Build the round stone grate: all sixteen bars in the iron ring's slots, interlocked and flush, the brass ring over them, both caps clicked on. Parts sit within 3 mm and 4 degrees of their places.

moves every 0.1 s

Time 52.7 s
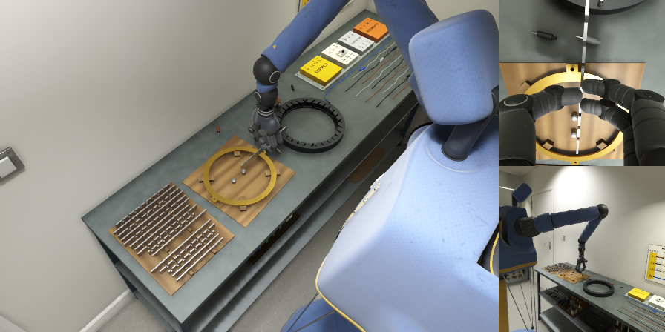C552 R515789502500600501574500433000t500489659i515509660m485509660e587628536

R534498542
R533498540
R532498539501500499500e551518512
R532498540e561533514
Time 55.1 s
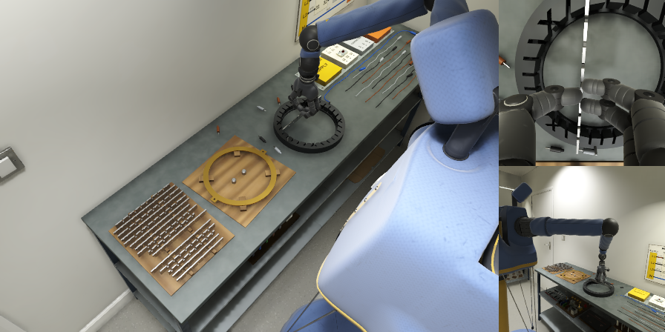C552 R556796553502600503574501433000t500489659i515509660m485509660e651660543

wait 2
R500498499
hold
R501499499
R501500499500501501500
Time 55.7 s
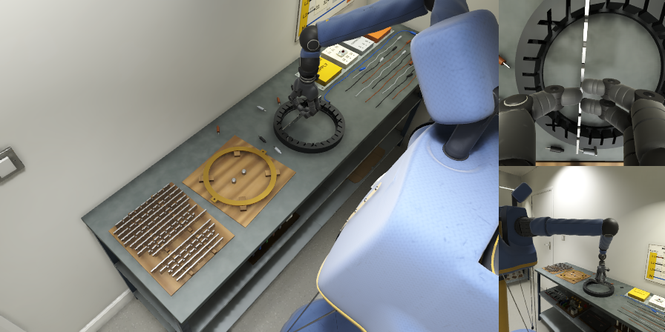C552 R556796553501600503574501433000t500489659i515509660m485509660e651660543

R500502499
R500502499
R499502498
R499501498
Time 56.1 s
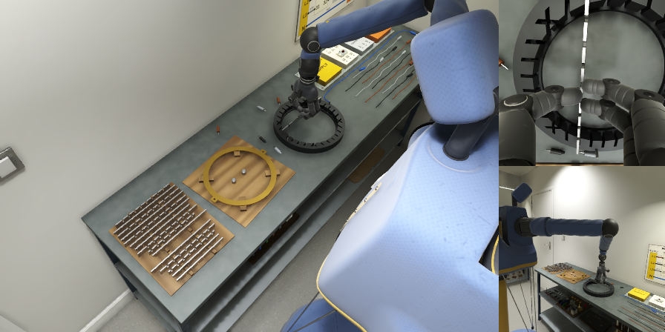C552 R556798553501600503574501432000t500489659i515509660m485509660e651661543

R500502498499500501500
R501501499
R501500499499500501500
hold
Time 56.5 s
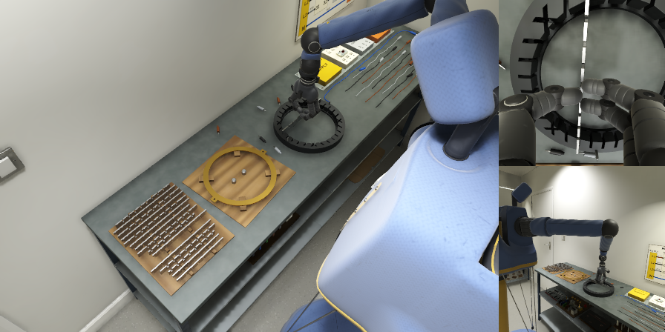C552 R556799553500600501574501432000t500489659i515509660m485509660e652662542

hold
hold
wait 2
R500497498
hold
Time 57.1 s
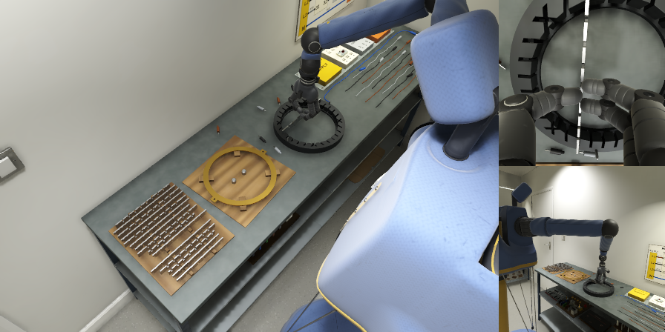C552 R556799553499600501574501432000t500489659i515509660m485509660e652662542

R500497498
hold
hold
R501502499
